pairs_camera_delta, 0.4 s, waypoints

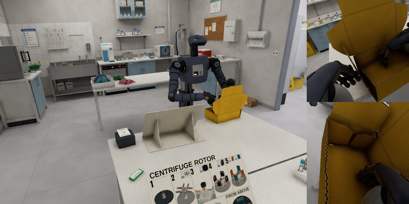R 576 126 1675, 7 92 39, 98 2 -22, 82, tips 15 -2 125, 21 95 125, 4 96 124, -13 97 121, -27 94 107. L 719 -1 1785, -30 95 6, -25 -14 96, 51, tips 15 -14 125, 21 -80 125, 4 -80 125, -12 -80 122, -27 -82 109. Base. Camera 726, -5 -94 -34

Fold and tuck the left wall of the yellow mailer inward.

R: position x=-3 y=+12 z=+6 rotation rx=+0.9 ry=-0.4 rz=+0.6 grip=-1 thumb thumb_x=+0 thumb_y=+1 thumb_z=+0 index index_x=+0 index_y=+0 index_z=+0 middle middle_x=+1 middle_y=+0 middle_z=+1 ring ring_x=+0 ring_y=+0 ring_z=+0 little little_x=+0 little_y=+2 little_z=-1 | L: position x=+7 y=-5 z=-6 rotation rx=-0.7 ry=+16.8 rz=-2.0 grip=+8 thumb thumb_x=+0 thumb_y=+3 thumb_z=+0 index index_x=+0 index_y=-5 index_z=+0 middle middle_x=+0 middle_y=-2 middle_z=+0 ring ring_x=+0 ring_y=-2 ring_z=+0 little little_x=+0 little_y=-3 little_z=+0 | base forward=+0 left=+0 turn_left=+0.0
